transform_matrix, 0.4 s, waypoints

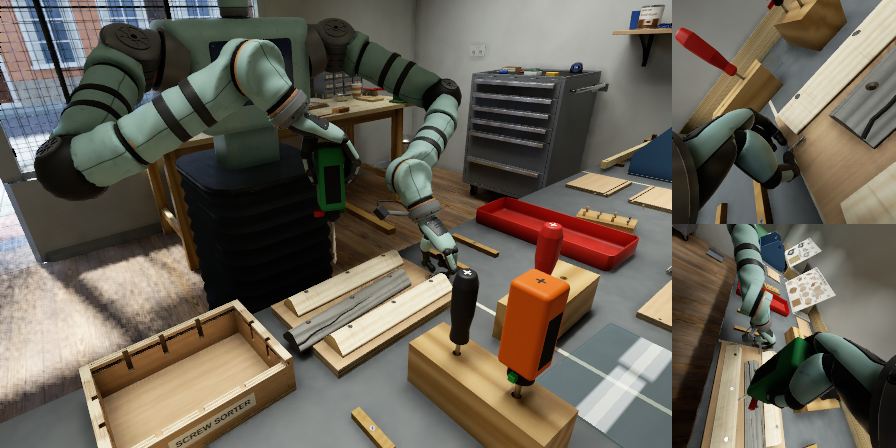R 417 -43 1045, -8 6 -100, 56 83 1, 37, tips 9 16 104, 17 64 105, 3 67 105. L 502 145 817, -1 0 -100, -100 -4 1, 4, tips 14 -27 91, 15 -52 92, 5 -37 62. Base. Camera 933 -387 1251, -75 51 -43, 58 81 -5
right matrix: -0.825 0.559 -0.075 0.417 0.556 0.829 0.061 -0.043 0.097 0.008 -0.995 1.045; gripper: 0.037; thumb: 0.009 0.016 0.104; index: 0.017 0.064 0.105; middle: 0.003 0.067 0.105
left matrix: 0.036 -0.999 -0.006 0.502 -0.999 -0.036 0.000 0.145 0.000 0.006 -1.000 0.817; gripper: 0.004; thumb: 0.014 -0.027 0.091; index: 0.015 -0.052 0.092; middle: 0.005 -0.037 0.062
base: 0.000 0.000 0.000

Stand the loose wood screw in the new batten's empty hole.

right matrix: -0.827 0.557 -0.078 0.417 0.553 0.831 0.060 -0.043 0.098 0.007 -0.995 1.046; gripper: 0.022; thumb: 0.010 0.040 0.098; index: 0.017 0.047 0.101; middle: 0.004 0.058 0.103
left matrix: 0.027 -1.000 -0.008 0.501 -1.000 -0.027 -0.007 0.137 0.007 0.008 -1.000 0.819; gripper: 0.005; thumb: 0.014 -0.028 0.091
